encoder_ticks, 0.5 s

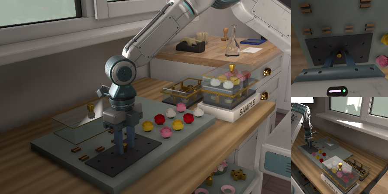R joints -28 48 24 86 -22 51 59, 487 403 48, 0 1 -100, -1 -100 -1, 34. Torso joints 425. Base. Camera -43 949 480, 59 -72 -35, -78 -62 -4
1730,2594,2317,3022,1798,2626,2719,34,425,0,0,2048

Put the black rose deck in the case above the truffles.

1730,2592,2317,3020,1799,2629,2718,0,425,0,0,2048
